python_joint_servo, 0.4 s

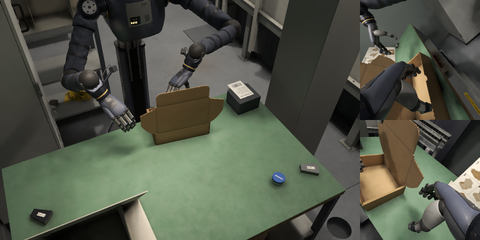R joints 39 32 -9 94 56 -92 1, 586 -257 160, -12 22 -97, 92 38 -3, 77, tips 15 1 124, 21 93 125, 4 93 125, -13 94 121, -28 95 107. L joints 62 35 -69 105 73 -60 -29, 508 24 107, 25 1 -97, -3 100 0, 83, tips 15 2 124, 21 -96 126, 4 -96 125, -13 -97 121, -27 -95 107. Torso joints 762. Base. Camera 1567 -478 1150, -63 30 -71, 43 90 0
right.servo_j([0.682, 0.554, -0.162, 1.635, 0.984, -1.614, 0.015])
right.gripper.move(0.077)
right.move_thumb(0.015, 0.001, 0.124)
right.move_index(0.021, 0.093, 0.125)
right.move_middle(0.004, 0.093, 0.125)
right.move_ring(-0.013, 0.094, 0.121)
right.move_little(-0.028, 0.095, 0.107)
left.servo_j([1.083, 0.604, -1.210, 1.836, 1.268, -1.048, -0.505])
left.gripper.move(0.083)
left.move_thumb(0.015, 0.002, 0.124)
left.move_index(0.021, -0.096, 0.126)
left.move_middle(0.004, -0.096, 0.125)
left.move_ring(-0.013, -0.097, 0.121)
left.move_little(-0.027, -0.095, 0.107)
torso.move(0.762)
base.move(0.000, 0.000, 0.000)

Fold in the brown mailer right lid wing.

right.servo_j([0.748, 0.469, -0.213, 1.531, 0.832, -1.567, 0.216])
left.servo_j([1.083, 0.604, -1.210, 1.837, 1.268, -1.049, -0.504])
left.move_index(0.021, -0.095, 0.126)
left.move_little(-0.028, -0.097, 0.106)
base.move(0.000, 0.000, -0.001)
